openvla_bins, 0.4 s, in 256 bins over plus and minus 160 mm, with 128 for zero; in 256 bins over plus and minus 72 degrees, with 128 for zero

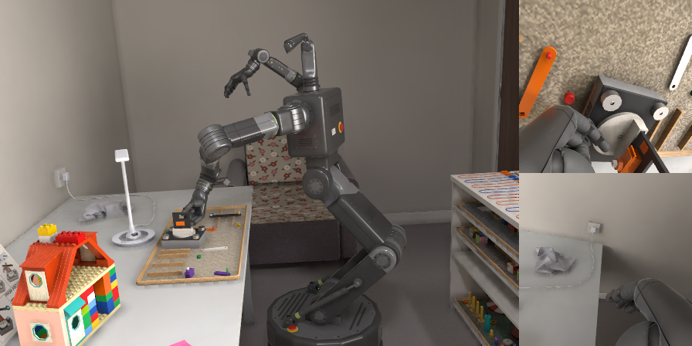R -108 -384 2457, -5 99 -16, -95 0 30, 96, tips 15 -12 123, 21 106 124, 4 106 125, -13 107 122, -28 104 102. L -281 168 1895, -59 34 -73, -16 -94 -31, 15, tips 14 -29 124, 16 -73 126, 7 -44 64, -10 -42 57, -22 -41 51. Base. Camera 696, -7 -97 -24

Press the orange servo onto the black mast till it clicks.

128 128 129 128 128 128 255 128 128 128 128 128 128 128 128 128 128 128 128 128 128 128 124 118 125 127 122 126 90 129 137 128 128 121 128 128 128 132 128 128 131 127 129 132 128 128 128
